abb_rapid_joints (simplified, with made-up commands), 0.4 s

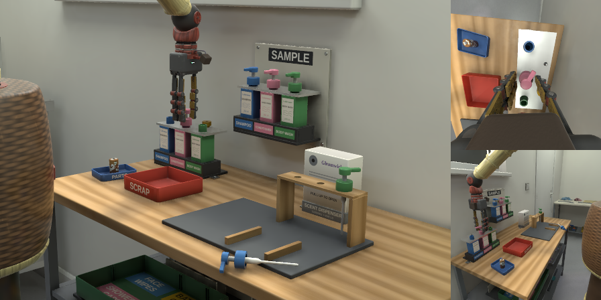R joints -32 55 23 49 1 53 -81, 687 411 171, -1 1 -100, 92 39 0, 45. Torso joints 420. Base. Camera -69 -1326 517, 44 87 -23, 89 -45 1
MoveAbsJ [-31.8,54.7,22.9,48.9,0.6,53.1,-81.3], v10, fine, tool0;
g_MoveTo 45.1;
Set_torso [420.1];
Set_base [0.0,0.0,0.0];

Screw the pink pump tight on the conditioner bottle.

MoveAbsJ [-32.0,55.0,23.4,49.1,0.2,51.7,-81.0], v30, fine, tool0;
g_MoveTo 26.1;
